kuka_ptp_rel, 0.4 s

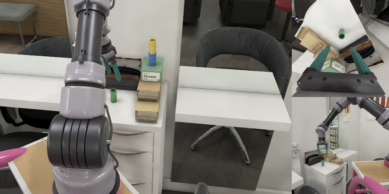R joints -49 44 10 95 -44 44 69, 630 415 146, 26 0 -97, 0 100 0, 70. Camera -1 -638 875, 50 65 -57, 79 -61 1

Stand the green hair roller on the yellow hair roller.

PTP_REL {A1 -2.66, A2 3.39, A3 -1.82, A4 1.40, A5 -1.10, A6 -4.99, A7 6.06}
